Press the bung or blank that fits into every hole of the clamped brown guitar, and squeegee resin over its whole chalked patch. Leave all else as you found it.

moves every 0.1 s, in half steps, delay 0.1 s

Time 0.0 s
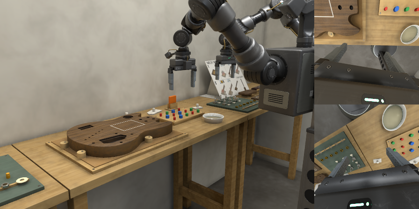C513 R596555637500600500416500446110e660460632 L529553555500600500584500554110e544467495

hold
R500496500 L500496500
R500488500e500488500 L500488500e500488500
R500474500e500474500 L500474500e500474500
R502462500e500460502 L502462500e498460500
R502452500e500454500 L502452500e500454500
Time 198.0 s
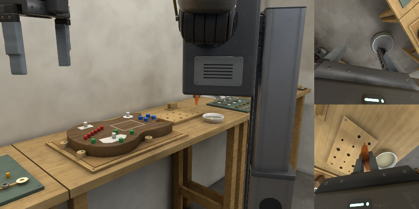C513 R557580624500600501600500509015e606485608 L454509366500600500523500597110e507422334

R571504405499434499500e570484446
R562506416497436500500
R550510432497438500500
R534516454500446500500
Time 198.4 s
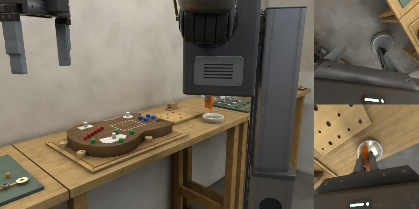C513 R570581607500600500586500551015e620481597 L454509366500600500523500597110e507422334

R520522474500458500500
R508516491500476500500
R503508497
hold
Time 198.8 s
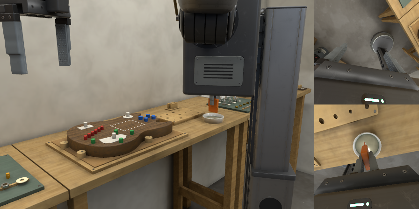C513 R574584602500600500571500571015e624481594 L454509366500600500523500597110e507422334

hold
hold
R501514499
R503530500e498524504
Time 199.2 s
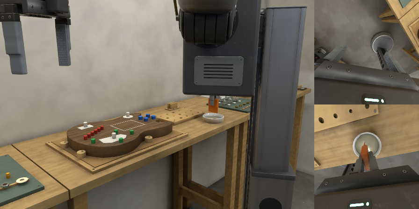C513 R574584602500600500571500571015e624481594 L454509366500600500523500597110e507422334

R501542501
R501542501500502500500
R501534499
R500522500
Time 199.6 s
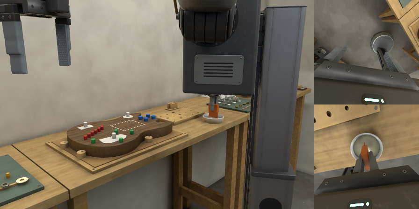C513 R574592602500600500571500570015e623486595 L454509366500600500523500597110e506422333

R500510500
hold
hold
hold
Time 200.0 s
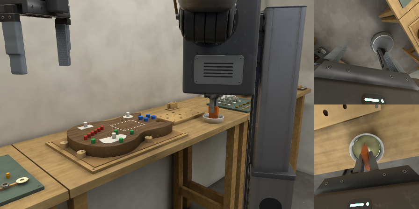C513 R574594602500600500571500570015e622487596 L454509366500600500523500597110e506422333

hold
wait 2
R500482500
R499462499
R496438498e511468488
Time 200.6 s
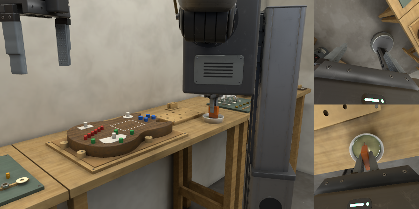C513 R574593602500600500571500570015e623487595 L454509366500600500523500597110e506422333

R486424493e506462492
R458420492e481468514
R426426485
R396446485e415484570
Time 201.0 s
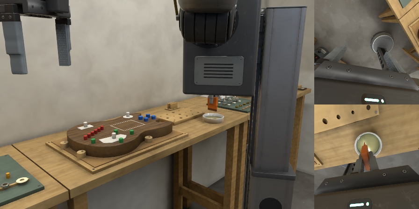C513 R571580601500600501572500570015e623480595 L455509366500600500523500597110e507422334

R382468484e384486584
R377488478497500500500e370502583
R377498467e362526574
R381500456
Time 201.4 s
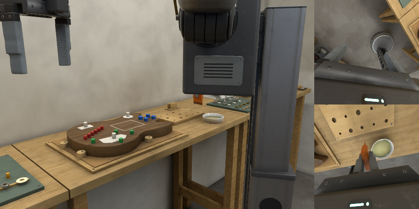C513 R550572598500600500571500570015e603477609 L454509366500600500523500597110e507422334

R387498453
R401500457
R416500462
R426500464
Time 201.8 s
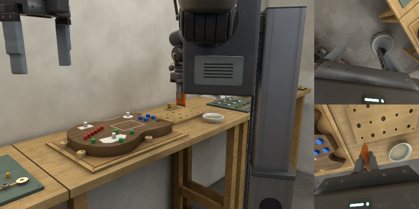C513 R528572589500600499571500570015e577487619 L454509366500600500523500597110e507422334

R418500455e380520510
R407500443e354500501
R398498433e339478490 Le500502500
R401498424e338468477
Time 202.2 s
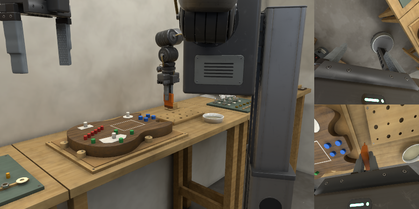C513 R512572581500600499572501570015e553491621 L455509366500600500523500597110e507422334

R401498422e344460462
R401500424e350450451
R402506434e365448441 Le499502499
R401510446e386466438
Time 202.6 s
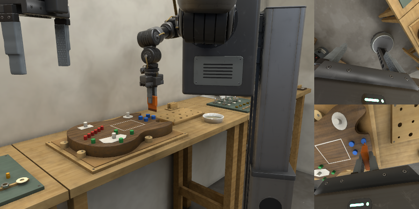C513 R492572566500600500572500570015e522484614 L454509366500600500523500597110e506422334

R417520461e418494450
R438526472
R468532485
R488530495
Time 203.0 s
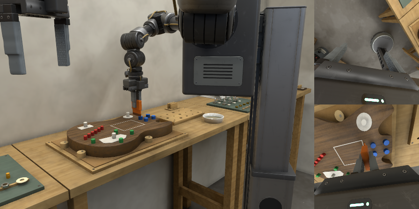C513 R475576557501600500572500570015e503480604 L454509366500600500523500597110e507422333

R500518500
hold
hold
hold
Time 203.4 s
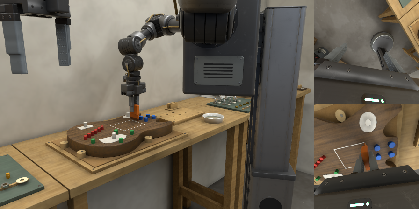C513 R474580557500600499572500570015e502483603 L454509366500600500523500597110e506422333

R500508500500498500500
R499514499
R489514488
R476506476
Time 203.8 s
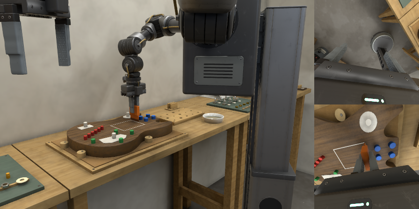C513 R474581557500600499571500571015e501484603 L454509366500600500523500597110e506422333

R460506461
R446506449
R437506438
R435506435e435500432
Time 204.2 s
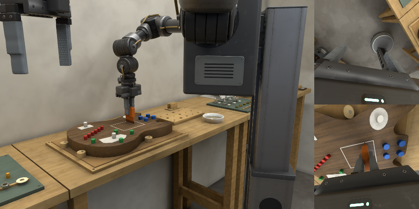C513 R469581552500600500571500571015e494485597 L455509366500600500523500597110e506422333

R440506441501500501500
R449506449
R461506462
R475504474
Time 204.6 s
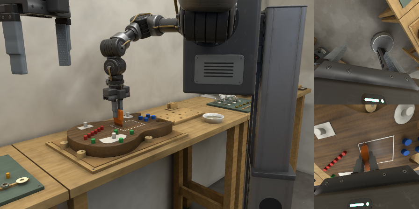C513 R456581539501600500571499571015e483484585 L455509366500600500523500597110e506422333

R496496480
R516490475
R536488463
R545494452
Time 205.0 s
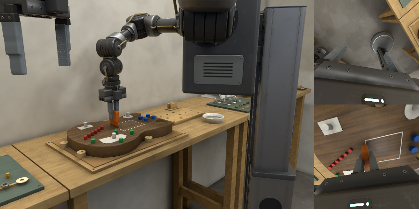C513 R454581534500600500571500571015e480484581 L454509366500600500523500597110e506422333

R535506464
R516514485
R512514511499500499500
R523508525
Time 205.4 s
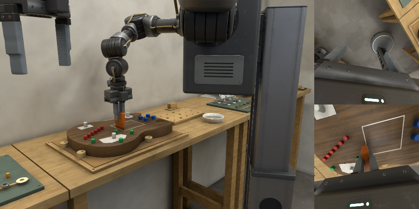C513 R461581527500600501571500571015e478486579 L454509366500600500523500597110e506422333

R541506544
R556506554
R563506562
R565506565e553498557
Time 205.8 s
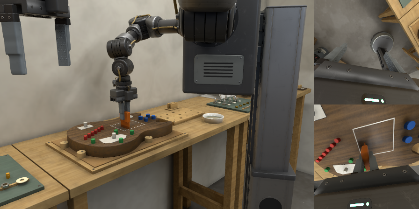C513 R467581534499600499571501570015e484486586 L454509366500600500523500597110e506422333

R560506562
R553506554
R540506542
R527502527
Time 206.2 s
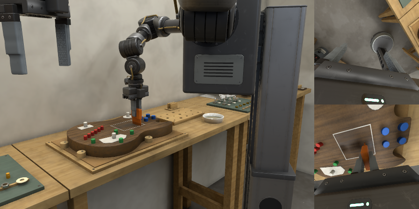C513 R478581545499600499571501570015e494485597 L454509366500600500523500597110e506422333

R515490516
R507476507
R513460512
R530456525
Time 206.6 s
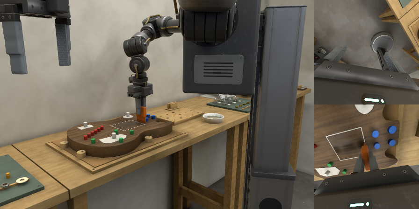C513 R482580548500600500571500571015e498484601 L454509366500600500523500597110e506422333

R546464555
R559480582
R568492595e625494566
R572496594e633500556
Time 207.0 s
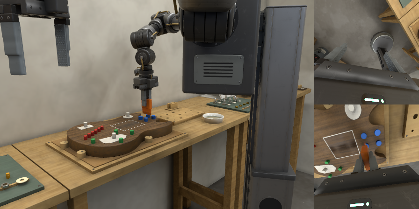C513 R490572558500600500571500571015e511480609 L454509366500600500523500597110e506422333

R578498586
R584500577
R589498571
R596500567
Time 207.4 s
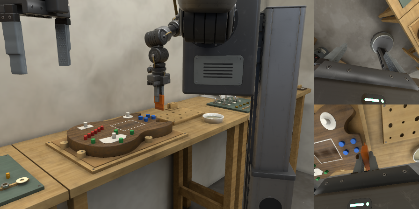C513 R503572573500600499571500571015e539482620 L454509366500600500523500597110e506422333

R599500564
R600502559
R600502553
R603500550e650514461 Le500502500
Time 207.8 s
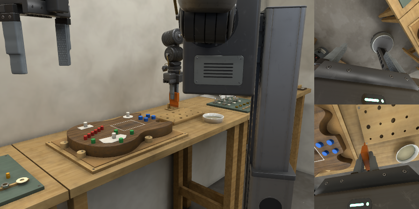C513 R524572588500600499571501571015e571488620 L454509366500600500523500597110e506422333

R605500546e645488452
R611500544e634460443 Le500502500
R611500535e622446435
R613504525e608430432
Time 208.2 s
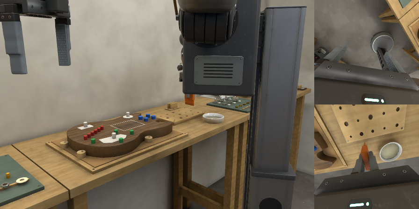C513 R544572597500600500571500571015e600488611 L454509366500600500523500597110e506423333

R611512514e591428431
R606522508e581448431
R585536508
R559546509
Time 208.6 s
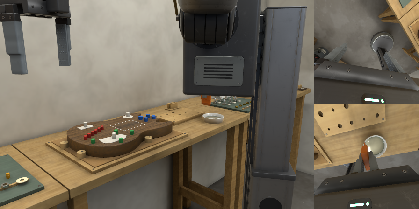C513 R566575600500600500571500571015e619475598 L454509366500600500523500597110e507423333

R528548507
R511540504
R500524500
hold
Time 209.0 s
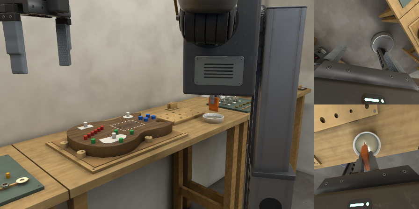C513 R574582602500600500571500571015e623478595 L455509366500600500523500597110e506423333

R499498499
hold
hold
R500516500
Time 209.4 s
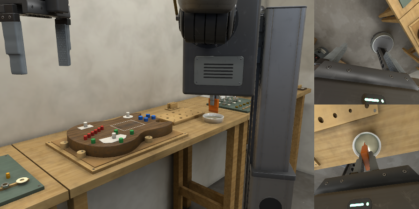C513 R574584602500600500571500571015e623478595 L454509366500600500523500597110e506423333

R500530500
R500542500e492530509
R501542501
R500534500
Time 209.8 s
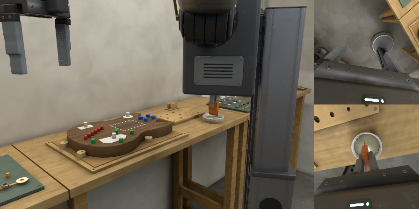C513 R574589602500600500571500571015e622481596 L454509366500600500523500597110e507423333

R500520500
R500510500
hold
R500500500
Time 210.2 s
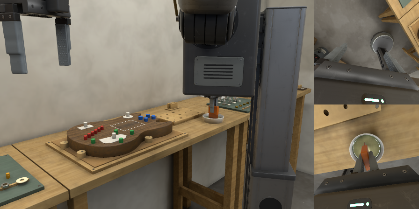C513 R574594602500600500571500571015e620484597 L454509366500600500523500597110e507423333

hold
hold
hold
hold
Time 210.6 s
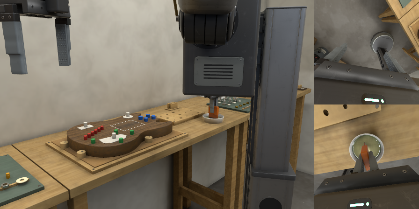C513 R574594602500600500571500571015e620484597 L454509366500600500523500597110e507423333

R500482500
R499462499
R496438498
R488424495e511460488
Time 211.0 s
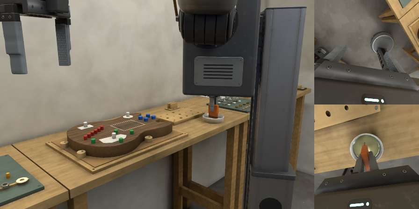C513 R574591602500600500571500571015e621482597 L454509366500600500523500597110e507423333

R459418493e490470506
R428424494
R398448494
R382470490
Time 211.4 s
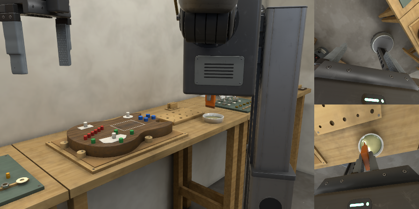C513 R567576601500600500571500571015e619476598 L455509366500600500523500597110e506423333

R374488478500502500500e375516581
R376496468e368532574
R381500456e364550564
R390500451
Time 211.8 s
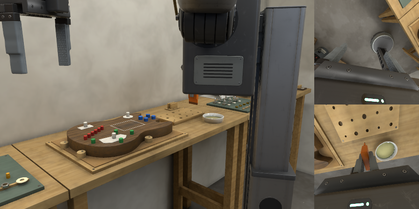C513 R544572597500600500571500570015e597479613 L454509366500600500523500597110e506423333

R409500455
R430500463
R442500468
R441500464e411518512
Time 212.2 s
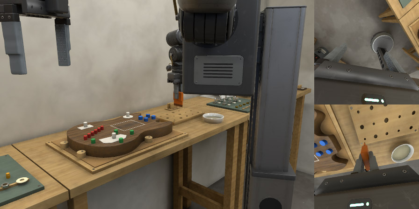C513 R525572589500600500571500570015e573488620 L454509366500600500523500597110e506423333

R426500453e383510507
R406498439e351498498
R400500429e335484486
R402500419e333468471 Le500500500
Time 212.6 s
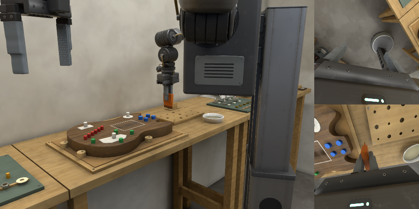C513 R511572580500600500572500570015e551490621 L455509366500600500523500597110e506423333

R411500411e337456454 Le499502501
R419500406e341452438
R432504402e354462429
R442512410e379482433
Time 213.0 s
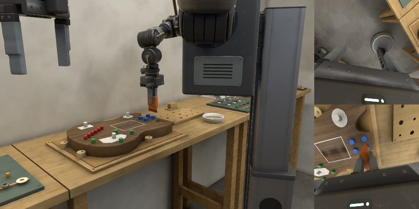C513 R493572563500600501571500570015e518483613 L454509366500600500523500597110e506423333

R453522432e414506445
R463532458e444520461
R478534482
R492526497
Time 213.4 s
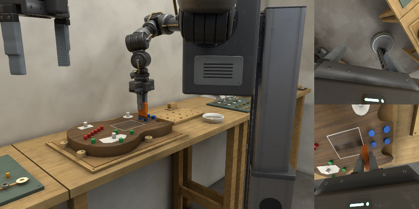C513 R483576549500600501572499570015e499482601 L454509366500600500523500597110e506423333

R501514501
hold
hold
hold
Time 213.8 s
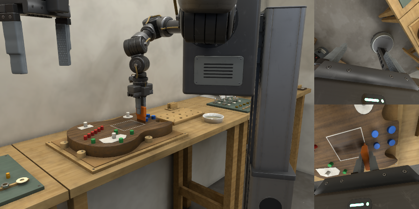C513 R482580549500600500571500570015e498485600 L454509366500600500523500597110e506423333

R500502500
R501508501
R499514499499500499500
R489512491
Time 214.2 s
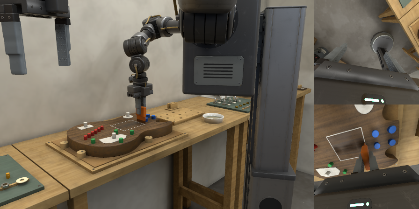C513 R482580548500600500571500570015e498485600 L454509366500600500523500597110e506423333

R476506476
R459506459
R446506449
R437506438
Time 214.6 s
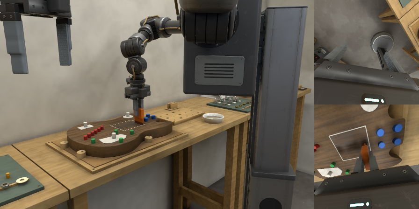C513 R478581545500600500571499570015e493486597 L455509366500600500523500597110e506423333

R436506437
R440506441
R448506447e458500446
R463506461
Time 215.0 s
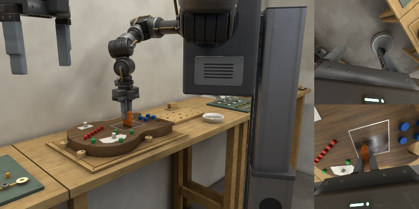C513 R466581533501600501572499570015e483487585 L455509366500600500523500597110e506423333

R473504476
R476496497
R474490515
R462490536
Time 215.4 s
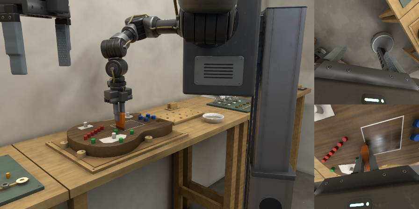C513 R460581528501600500571499570015e478486579 L454509366500600500523500597110e506423333

R456496547
R467506535
R485514519
R509512513
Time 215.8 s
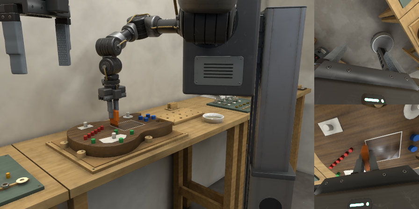C513 R453580535501600500572500570015e481485582 L454509366500600500523500597110e506423333

R523506523
R543506539
R555506553
R564506564
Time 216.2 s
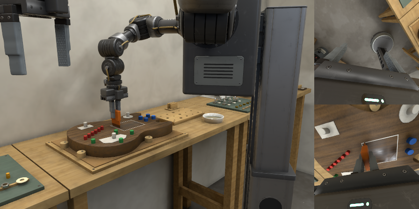C513 R456581539500600500571500570015e484486587 L454509365500600500523500597110e506423333

R565506565e559496560
R561506560
R553506551
R542506538
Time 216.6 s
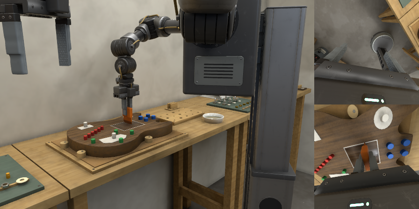C513 R468581551500600499571501570015e495485598 L455509366500600500523500597110e506423333

R528502526
R516490515
R508474509
R510460520
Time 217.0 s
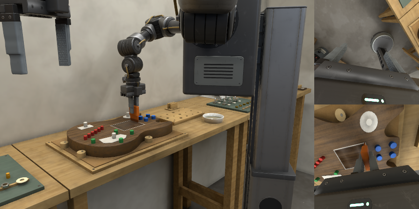C513 R474581557500600500571500570015e501485603 L454509366500600500523500597110e506423333

R520456541
R535466573500508500500
R545480599500520500500e601488554
R551492615500532500500e618498556
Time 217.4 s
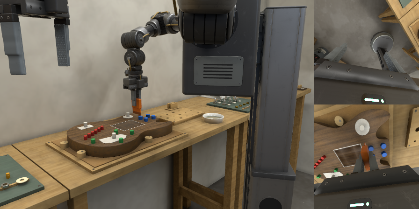C513 R477573564500600500572500569015e510480609 L454509366500600500523500597110e506423333

R551498615500540500500e615502545
R551500612500544500500
R552496614501546499500
R552500614501546499500
